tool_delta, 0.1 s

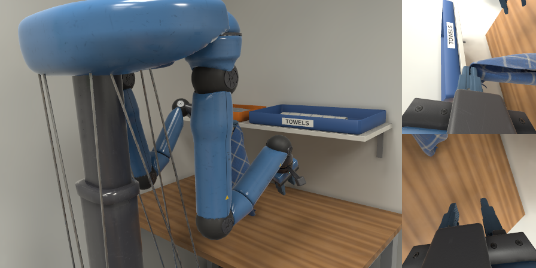R 276 448 1184, 23 78 58, 75 -52 41, 43. L 119 253 1376, 93 31 -19, -30 95 5, 2. Camera 623, -1 20 98, 100 5 0

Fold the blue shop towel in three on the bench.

R500500500 L507457489504505502498
